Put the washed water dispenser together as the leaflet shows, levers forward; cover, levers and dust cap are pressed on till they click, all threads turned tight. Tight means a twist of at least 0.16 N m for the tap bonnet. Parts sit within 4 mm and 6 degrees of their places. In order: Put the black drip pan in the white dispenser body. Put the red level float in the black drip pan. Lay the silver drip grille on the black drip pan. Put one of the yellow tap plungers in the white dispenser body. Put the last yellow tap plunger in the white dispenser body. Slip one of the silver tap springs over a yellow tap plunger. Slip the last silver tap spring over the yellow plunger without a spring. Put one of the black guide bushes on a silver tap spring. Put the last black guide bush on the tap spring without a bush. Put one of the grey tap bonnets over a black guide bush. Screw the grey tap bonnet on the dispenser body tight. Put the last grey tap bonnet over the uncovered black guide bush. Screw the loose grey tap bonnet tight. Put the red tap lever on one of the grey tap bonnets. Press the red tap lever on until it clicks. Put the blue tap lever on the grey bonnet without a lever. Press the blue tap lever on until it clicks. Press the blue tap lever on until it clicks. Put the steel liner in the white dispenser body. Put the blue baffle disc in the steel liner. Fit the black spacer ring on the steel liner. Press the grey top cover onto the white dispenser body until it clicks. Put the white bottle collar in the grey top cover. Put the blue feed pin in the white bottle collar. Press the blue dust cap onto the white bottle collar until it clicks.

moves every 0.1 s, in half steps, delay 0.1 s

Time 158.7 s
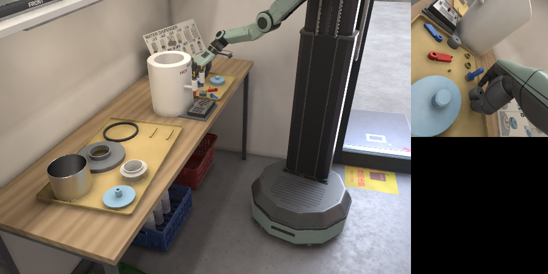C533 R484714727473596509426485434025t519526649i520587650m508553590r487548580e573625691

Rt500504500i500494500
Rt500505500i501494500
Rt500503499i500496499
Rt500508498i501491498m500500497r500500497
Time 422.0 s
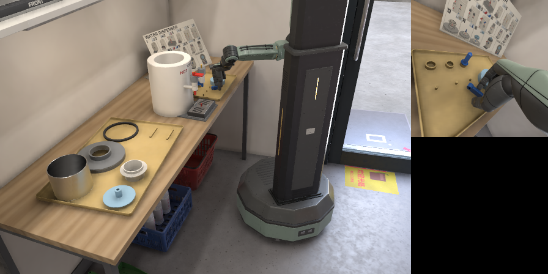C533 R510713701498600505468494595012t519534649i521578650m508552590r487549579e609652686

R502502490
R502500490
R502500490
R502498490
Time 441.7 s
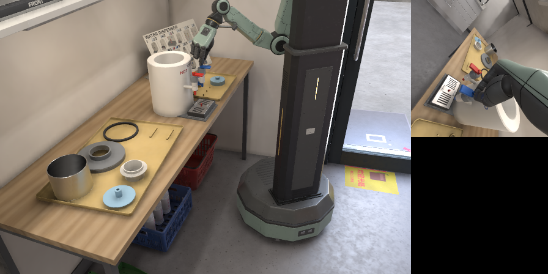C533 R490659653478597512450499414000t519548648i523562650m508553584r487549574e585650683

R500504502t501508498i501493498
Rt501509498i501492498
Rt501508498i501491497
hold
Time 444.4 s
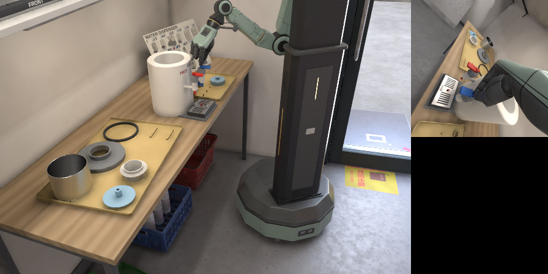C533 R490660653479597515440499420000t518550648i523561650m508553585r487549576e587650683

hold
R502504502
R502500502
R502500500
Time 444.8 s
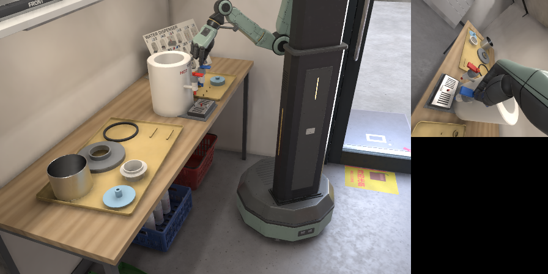C533 R490659653479597515440499420000t517549648i522562650m508553585r487549576e587650683

R502500498
R504502498
R502506498
Rt503508498i502491497
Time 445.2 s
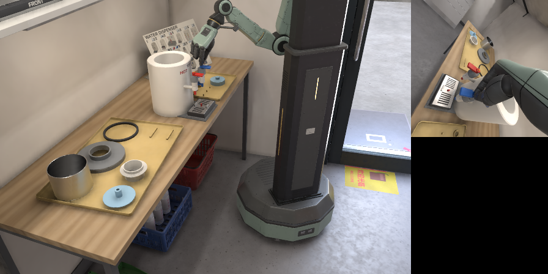C533 R490659653480597515440500420000t517549648i522562650m508553585r487549576e587650683

R502506500r500500499
R502506500500506498500t503508498i502490497
R502506500500510498500t503509497m500500499
R502506500500510500500i501489496
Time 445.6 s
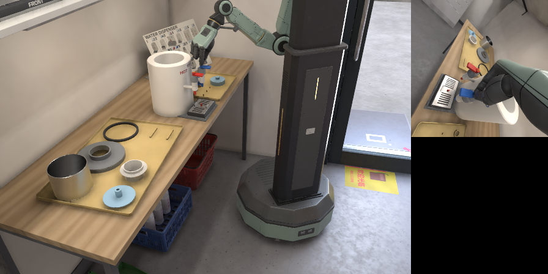C533 R490659653480597515437500422000t518550648i523561650m508553585r487549575e587650682

R502506500500510500500i501490497r500500499
Rt503506498i501493497
Rt503507498
Ri501493498m500500501r500500501
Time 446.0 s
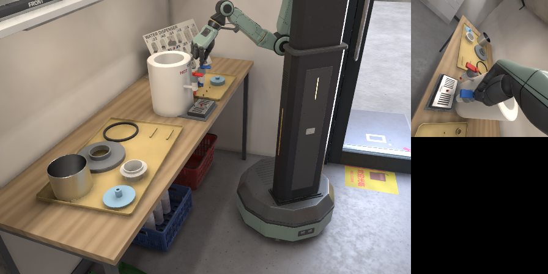C533 R490660653481597516433499426000t516548649i523560650m508553584r487549574e588650682

hold
hold
R502506502500502498500
hold
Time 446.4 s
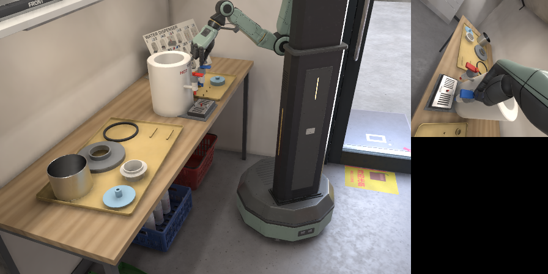C533 R490660653481597516433499426000t516549648i523559650m508553585r487549575e588650682

hold
R502498502500498500500
R502492504500496498500
R500494504500492498500t504508498
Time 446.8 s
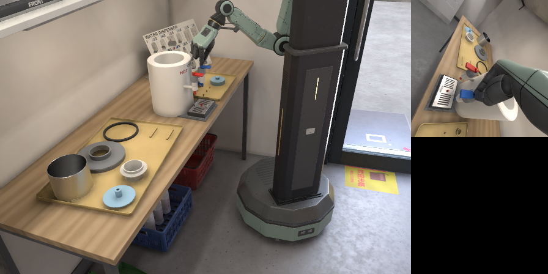C533 R490659653481597516434499425000t516548649i523560650m508553585r487549575e588650682

R498496502498490498500
R498496500498488496500m500500501r500500501
R498498502498486496500t504503500i500502501
R500500502498486496500m500500503r500499502
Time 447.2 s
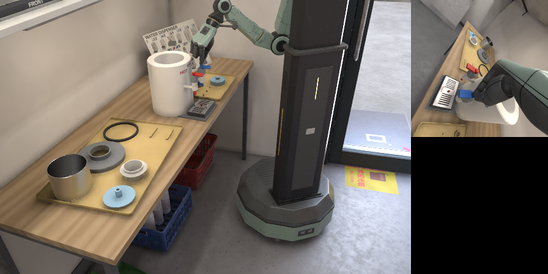C533 R490658653482597513440500420000t516548649i523560650m508553585r487549576e585650682

R500500502498488496500m500500503r500499503
R498498502498488496500
R498498502498486496500m500500501
R500500502498486496500m500500501
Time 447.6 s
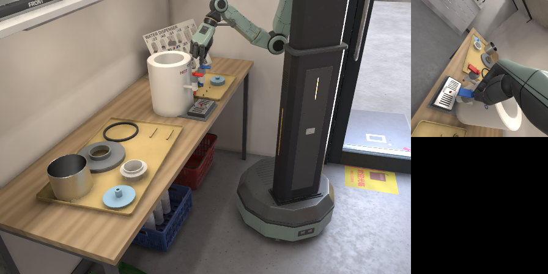C533 R490658653483598510447500415000t516548649i523562650m508553588r487548579e582649683

R498500502496488496500t503502499i500501500
R498498502496488496500r500500501
R500498502498488496500
R500500502498488496500
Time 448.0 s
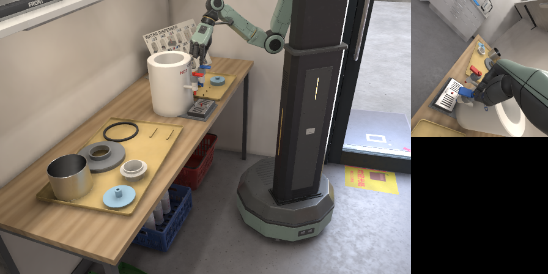C533 R490658654485599506456499410000t516547649i523561650m508553589r487548579e578648684

R498500502498486496500
R498498500498486496500
R500498502498488498500
hold
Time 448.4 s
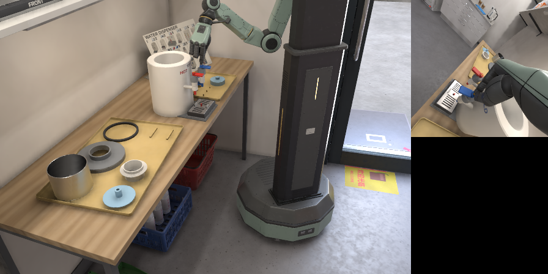C533 R490658654488599503467499406000t516547649i523560650m508553589r487548580e575647684

R500500500
R500500500500500498500i500503501
hold
R500500500500500500500i500501500
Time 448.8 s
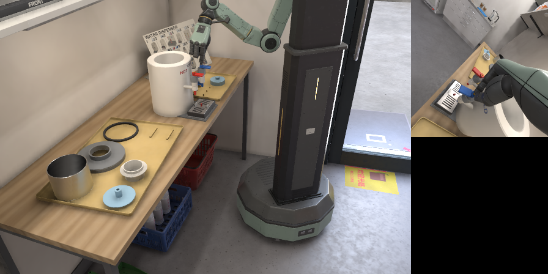C533 R490658654488599502469499405000t516547649i523561650m508553589r487548580e574647685

Rt502505499i500497499m500500498r500501498
Rt502504499i500499499m500500497r500500497
Rt502502499i500502500m500500498r500500498
Rm500499500
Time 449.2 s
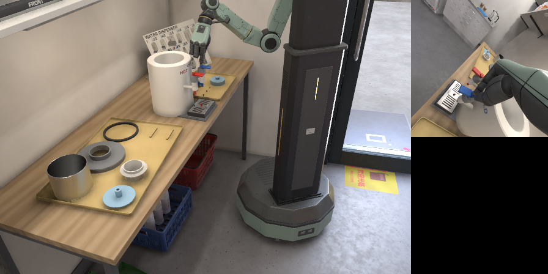C533 R490658654488599502469499405000t517547649i523561650m508553587r487548578e574647685

Rt502500499i500504501m500500501r500500501
Rt502494500i499511502m500500502
Rt502488500i498521502r500500502
Rt501487500i497522501m500500502
Ri497513499
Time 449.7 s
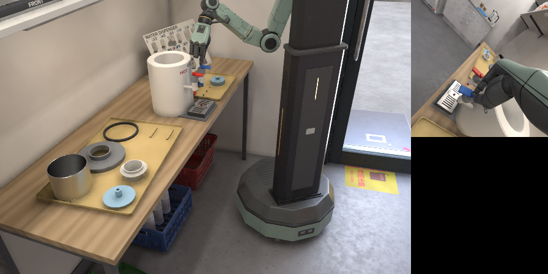C533 R490658654488599502469499405001t519541649i523570652m508552589r487548579e574647685

Rt500497500i499502498
hold
hold
Ri499500500
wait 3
Rt500501500
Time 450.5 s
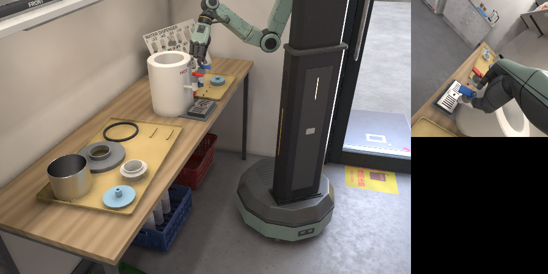C533 R490658654488599502469499405014t519533648i520580650m508552590r487548580e574647685

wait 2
R500506500
R500512498
R500514498
R500512500
R500510500
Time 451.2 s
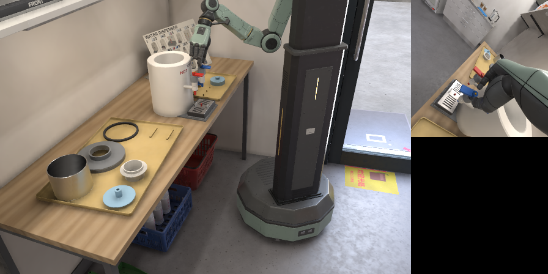C533 R490660654488599503469499405014t519533648i520580650m508552590r487548580e575647685

R500510500
hold
hold
hold
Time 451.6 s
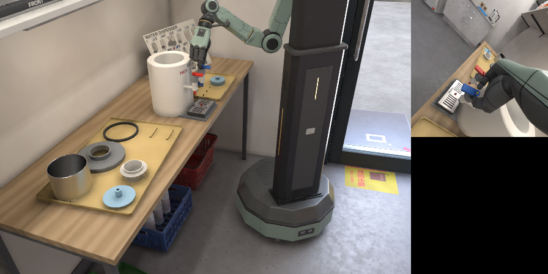C533 R490662654488599503469499405014t519533648i520580650m508552590r487548580e576647685

Rt500503500i500497500
Rt500504500i500496500
Rt500504500i500496500
Rt500504500i500495500
Rt500504500i500495500
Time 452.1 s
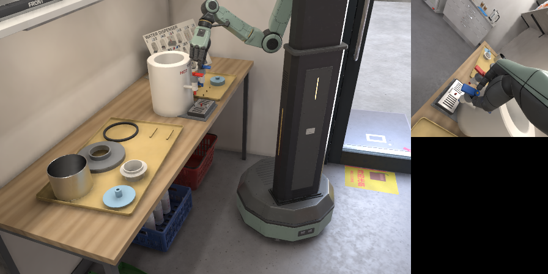C533 R490662654488599502469499405008t519537648i521576650m508552590r487548580e576648685

Rt500504500i500495500
Rt501500500i500498500
Rt501506498i501492497m500500498r500500499
Rt502513496i503486495m500499496r500500496
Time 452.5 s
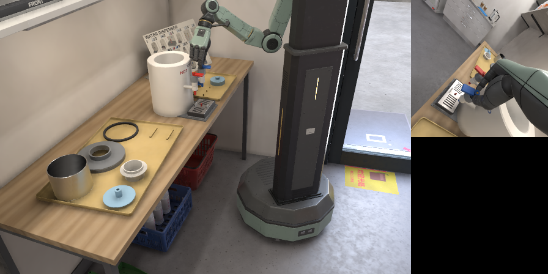C533 R490662654488599502469499405004t519539649i521573651m508552590r487548580e576647685

Rt502518494i503482493
Rm500500496r500500496
Rt503518494i503482494m500500496r500500497
Rm500500496r500500497
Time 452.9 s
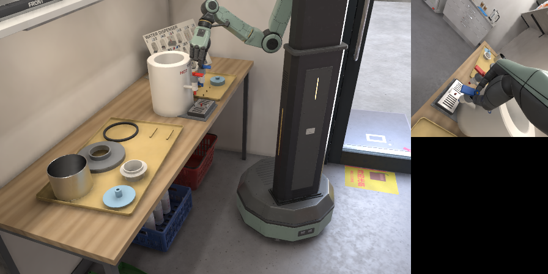C533 R490662654488599502469499405002t519541648i521571650m508552585r487548575e576647685

Rt503518494i503481493m500500496r500501497
Rt503518494m500500496r500501497
Rm500500496r500501497
Rr500501497
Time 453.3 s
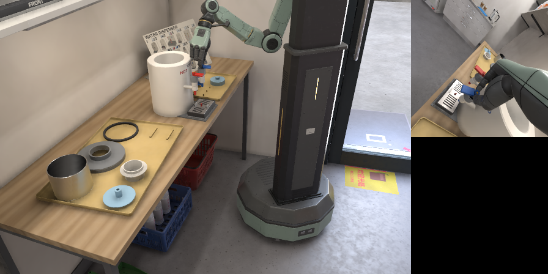C533 R490662654488599502469499405001t519541648i521571650m508552580r487549571e576647685

Rm500501498
Rm500501498r499501498
hold
hold
hold
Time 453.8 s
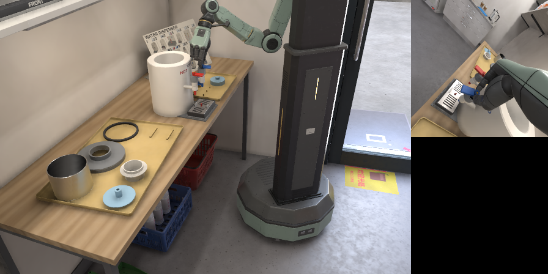C533 R490662654488599502469499405002t519541648i521571650m508553576r486551567e576647685

R502500500500506500500
R502500500500514500500
R502500500500522500500
R502500498500526500500
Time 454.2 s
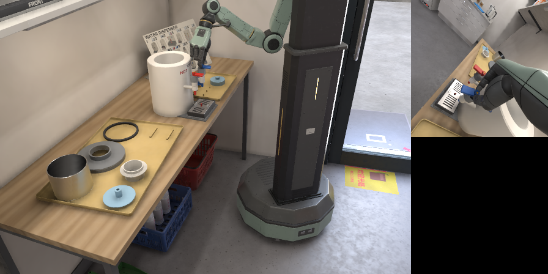C533 R490662654488599503461499408002t519541648i521571650m508553576r486551567e577648684

R502500498500526500500
R502500500500524500500
R502500500500522502500t505519494m500501500r500501500
R502502498500518502500
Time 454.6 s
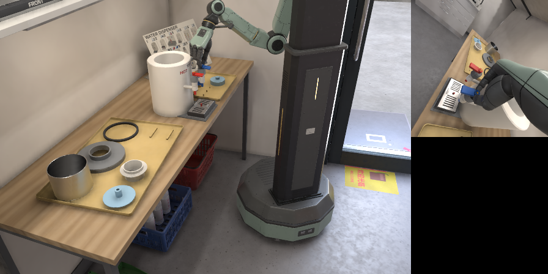C533 R490662654489599505444498417002t518541648i521571650m508553576r486551567e581649684

R502502498500510500500
R502504500
hold
hold
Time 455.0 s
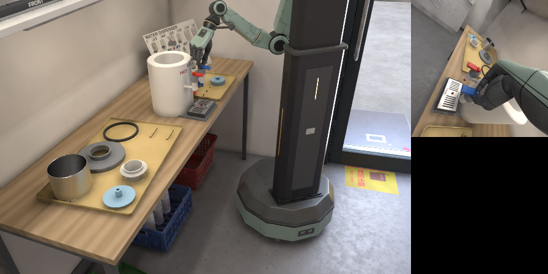C533 R490662654489599506439498421002t519541648i521571650m508554576r486552567e584649684

hold
hold
hold
hold
hold
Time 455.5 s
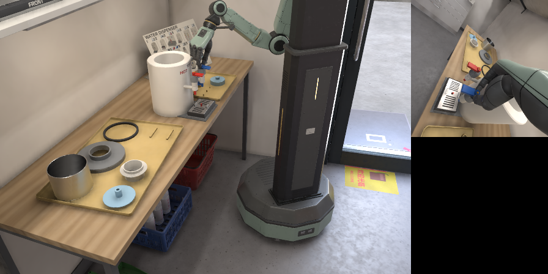C533 R490662654489599506439498421002t519541648i521571650m508554576r486552567e584650684

R502506498
R502508498
R502510500
hold
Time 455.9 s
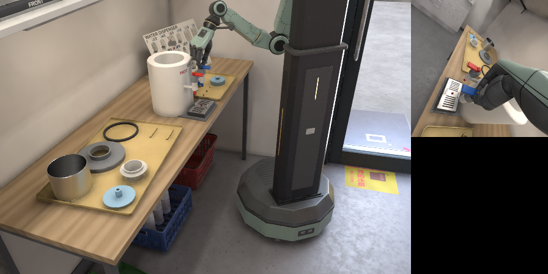C533 R490662654489599506439498421002t518541648i521571650m508554576r486552567e584650684

R502510498
hold
R502510500
hold
Rt506519494
hold
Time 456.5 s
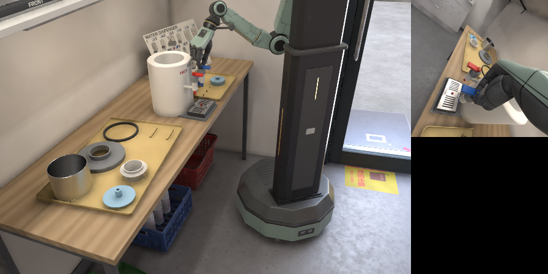C533 R490662654489599506439498421002t518541648i521571650m508554576r486552567e584650684

hold
R502512500
R502516498
hold
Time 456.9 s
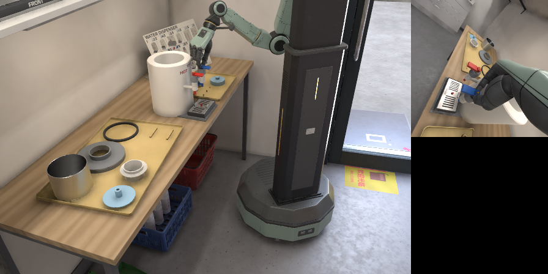C533 R490663654489599506439498421002t519541648i521571650m508554576r486552567e584650684

R502518500
hold
Rt503519494
hold
hold
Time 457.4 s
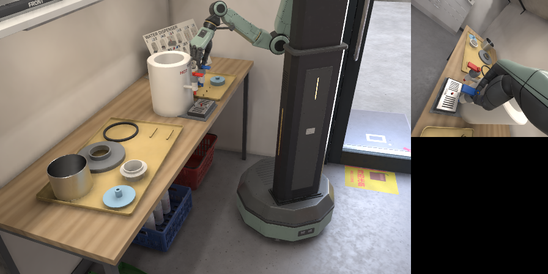C533 R490663654488599505439497421002t518541648i521571650m508554576r486552567e584650684

hold
hold
hold
R502514500
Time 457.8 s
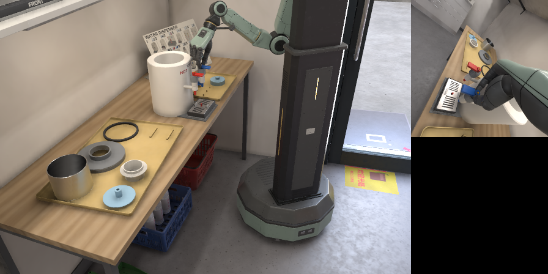C533 R490663654488599505439497421002t518541648i521571650m508554576r486552567e584650684

R502510500
R502506500
R502502500
R502500500
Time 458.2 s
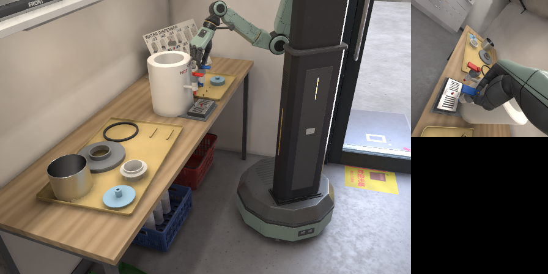C533 R490662654489599506439498421002t518541648i521571650m508554576r486552567e584650684

R502500500
hold
hold
Rt502509497i502490497
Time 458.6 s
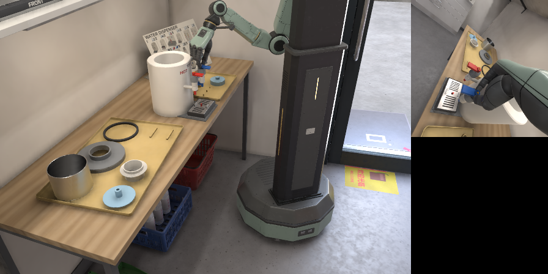C533 R490662654489599506439498421002t518541648i521571650m508554576r486552567e584650683

Rt501500500i500499500
Rt500499500i500501500
hold
Rt500499500
Ri500500499
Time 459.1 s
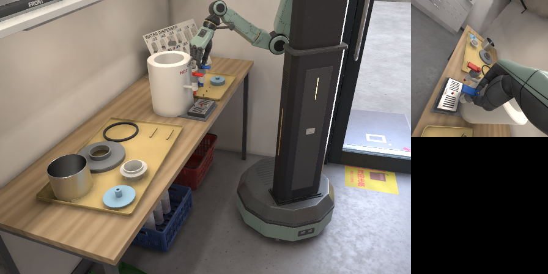C533 R490662654489599506439498421005t517539648i521573650m508554576r486552567e584650684

Rt501496500i500504500
Rt501495500i499504500
Rm500500501r500500501
Rt501499500m500501504r500498505
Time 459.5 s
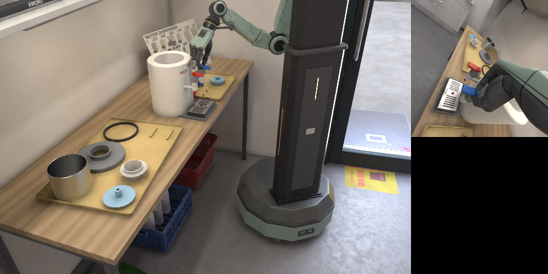C533 R490662654489599506439498421010t518536648i521576650m508554576r486552567e584650684

Ri500501500m500499508r500499506
Rm500499505r500499506
Rm500499507r501499506
Rm499499506r501499505
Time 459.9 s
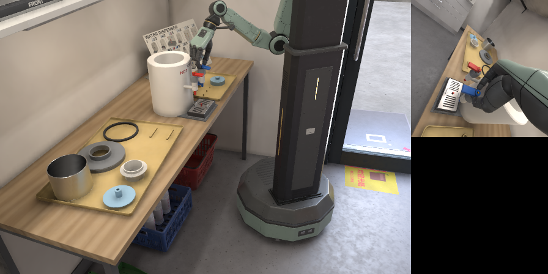C533 R490662654489599506439498421012t519535648i521578650m508553583r486550573e584650684

Rr500499504
Rm500500503
Rr500499501
hold
hold
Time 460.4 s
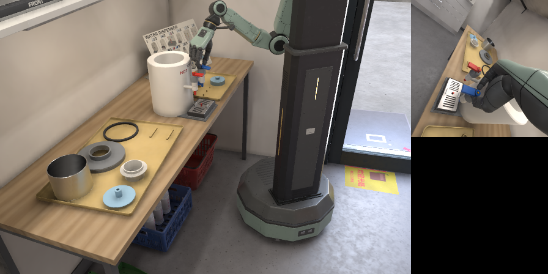C533 R490662654489599506439498421012t519535648i521578650m508552589r486549579e584650684

R500498500500496500500
R500498500500492500500
R500498500500490500500
R500498500500490500500
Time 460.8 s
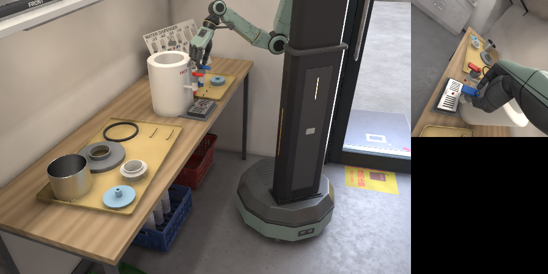C533 R490662654489599506442498418012t519535648i521578650m508552590r487548579e583649684

R502498500500490500500
R502498500500490500500
R500498500500490500500
R500498500500488500500
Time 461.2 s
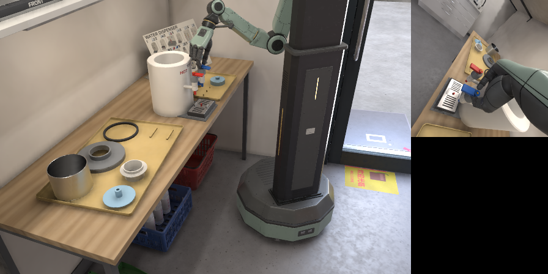C533 R490662654488599505448498414012t519535648i521578650m508552590r487548579e581649684

R500500500500490500500
R500498500500490500500
R500498500500490498500
R500498500500492498500
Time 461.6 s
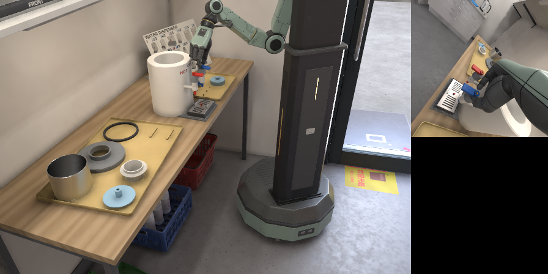C533 R490661653488599504457498410012t519535648i521578650m508552590r487548579e579649684

hold
hold
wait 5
Rt501502500i500497500
Rt501504500i500495500
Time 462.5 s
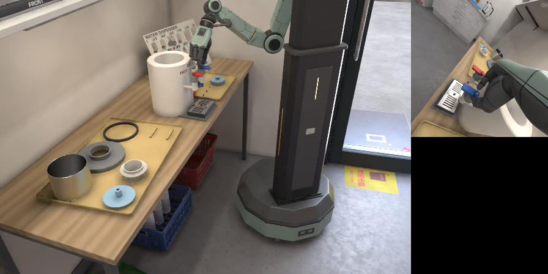C533 R490661653489599504459498409012t519535648i521578650m508552590r487548579e578648684

Ri500495500
Rt500503501i500495500
Rt500502501i501495500
Rt500499500i500498500
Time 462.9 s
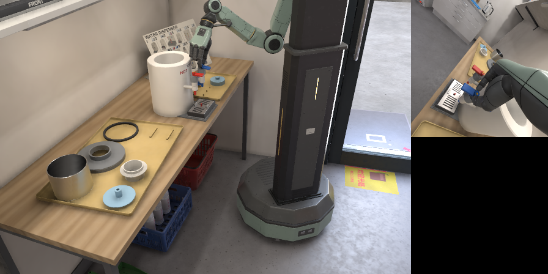C533 R490661653489599504459498409006t519538649i521573650m508552590r487548579e578648684

Rt501507497i501492497m500500498r500500499
Rt502515495i503485495m500499496r500500496
Rt502520494i503482493
Rm500500496r500500496
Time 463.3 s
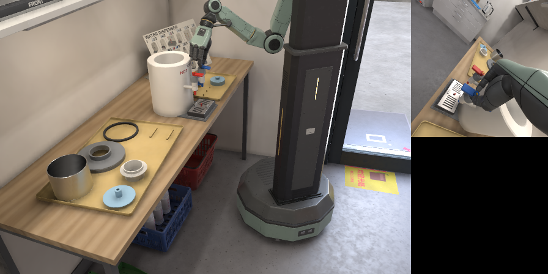C533 R490661653488599504459498409003t520539648i522571650m508552588r487548578e578648684

Rt502519494i503481493m500500496r500500497
Rm500500496r500500497
Rt503519494m500500496r500501497
Rm500500496r500501497
